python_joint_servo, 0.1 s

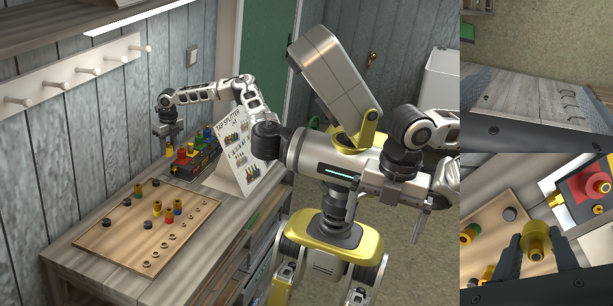R joints 82 147 -106 73 103 -72 -149, -143 -675 965, 0 0 -100, -95 31 0, 35. L joints 152 27 -120 88 -38 98 -130, 380 135 1311, 0 0 -100, 0 100 0, 110. Torso joints 477. Base. Camera 1133 153 1857, -78 -35 -51, -44 90 6
right.servo_j([1.436, 2.563, -1.858, 1.273, 1.796, -1.259, -2.596])
right.gripper.move(0.035)
left.servo_j([2.650, 0.477, -2.100, 1.544, -0.665, 1.702, -2.276])
left.gripper.move(0.110)
torso.move(0.477)
base.move(0.000, 0.000, 0.000)

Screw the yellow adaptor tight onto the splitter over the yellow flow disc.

right.servo_j([1.443, 2.564, -1.859, 1.232, 1.797, -1.268, -2.637])
right.gripper.move(0.026)
